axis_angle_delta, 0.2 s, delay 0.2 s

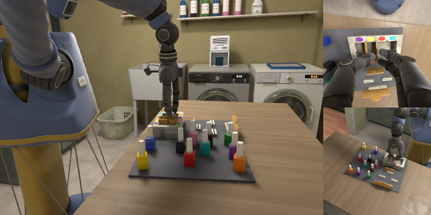R 549 -338 88, 1 9 -100, 25 96 9, 7, tips 0 -16 176, 15 14 178, -15 13 178. Base. Camera 506 -1176 348, 1 96 -29, 100 -2 -3

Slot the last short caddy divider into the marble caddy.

position: 3.0 -0.6 0.7; rotation: 0.00 0.00 -1.00 27.3; gripper: 0.8; thumb: 0.0 0.0 0.0; index: 0.0 0.1 0.0; middle: 0.0 0.1 0.0
base: 0.0 0.0 0.0
